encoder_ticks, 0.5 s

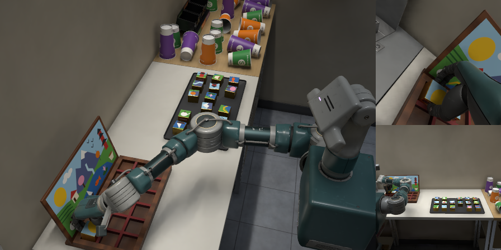R joints 88 0 -92 63 49 -72 69, 686 141 55, 8 -3 -100, 100 1 8, 41, tips 15 18 124, 23 74 125, 6 74 125, -10 42 56, -22 42 51. Torso joints 629. Base. Camera 248 700 1032, 19 -73 -66, -97 -25 0
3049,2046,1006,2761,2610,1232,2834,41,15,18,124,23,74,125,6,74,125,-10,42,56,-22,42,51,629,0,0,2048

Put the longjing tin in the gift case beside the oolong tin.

3049,2064,1017,2785,2611,1238,2839,46,15,16,124,23,76,125,6,76,125,-10,41,56,-21,42,51,629,0,0,2048
